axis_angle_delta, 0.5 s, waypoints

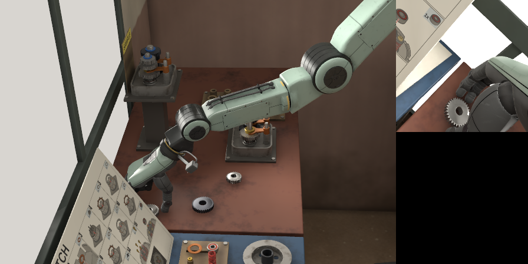R 643 485 19, 0 0 -100, 86 51 0, 56, tips 19 19 149, 31 94 150, 8 94 150, -13 48 80. Base. Camera -75 1550 1079, 39 -74 -55, -90 -44 -5

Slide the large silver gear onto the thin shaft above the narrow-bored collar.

position: 0.0 0.0 -0.1; gripper: 4.4; thumb: 0.0 0.6 0.0; index: 0.0 -0.7 0.0; middle: 0.0 -0.7 0.0; ring: 0.0 0.0 0.0
base: 0.0 0.0 0.0
